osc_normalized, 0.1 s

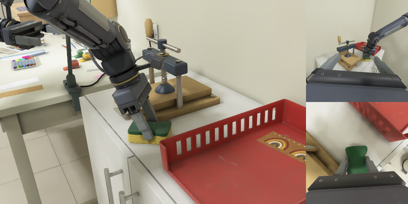R 559 -127 27, 27 -23 -93, -65 -76 0, 51. L 425 198 211, 64 -76 -7, -77 -64 -1, 110. Camera 287 -719 396, 39 82 -42, 89 -46 -7

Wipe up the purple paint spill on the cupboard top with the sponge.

[0.066, -0.029, 0.000, 0.000, 0.000, 0.000, 0.09, 0.000, 0.000, 0.000, 0.000, 0.000, 0.000, -1.00]
